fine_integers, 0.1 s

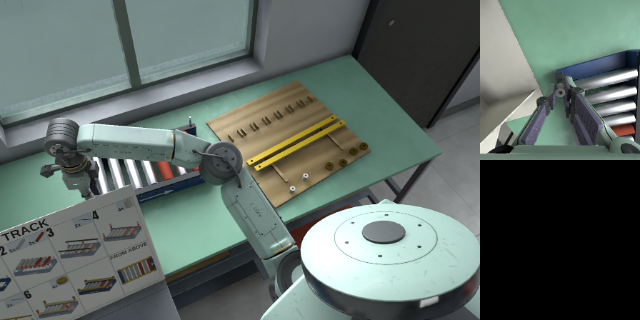R 788 231 112, 0 0 -100, 82 -57 0, 14. Base. Camera 132 344 1083, 40 -42 -81, -67 -74 5
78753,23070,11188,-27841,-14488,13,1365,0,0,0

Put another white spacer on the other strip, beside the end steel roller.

78753,23070,10489,-27829,-14507,12,780,-6,2,0
